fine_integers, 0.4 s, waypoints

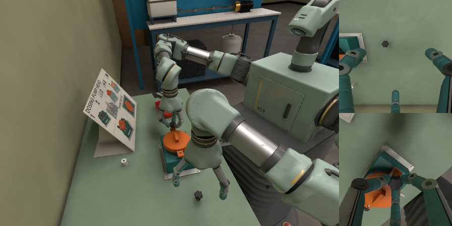R 404 -233 147, -1 -1 -100, -99 17 0, 22, tips 0 -19 146, 16 10 146, -17 10 146. L 482 76 209, 0 0 -100, -21 98 0, 125, tips 0 71 147, 61 -35 147, -61 -35 147. Base. Camera 679 316 669, -35 -72 -60, -88 48 -7
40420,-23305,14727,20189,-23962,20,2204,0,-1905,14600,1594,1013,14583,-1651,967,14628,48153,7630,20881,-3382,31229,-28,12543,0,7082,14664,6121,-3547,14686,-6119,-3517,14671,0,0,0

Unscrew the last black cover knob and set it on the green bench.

40497,-23301,14883,29957,-9393,-49,748,0,-822,14106,396,106,13883,-230,112,13826,48145,7650,20897,-3382,31230,-38,12560,0,7094,14661,6154,-3570,14677,-6148,-3547,14662,4,20,4
